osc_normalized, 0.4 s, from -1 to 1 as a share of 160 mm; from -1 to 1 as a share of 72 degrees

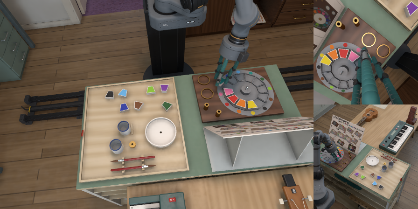R 512 180 78, 22 -19 -96, -20 -97 15, 41. Base. Camera 1062 -107 880, -50 -1 -87, 10 99 -7

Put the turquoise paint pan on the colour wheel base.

[-0.086, 0.555, -0.023, -0.007, -0.003, 0.085, 0.51, 0.000, 0.000, 0.000]
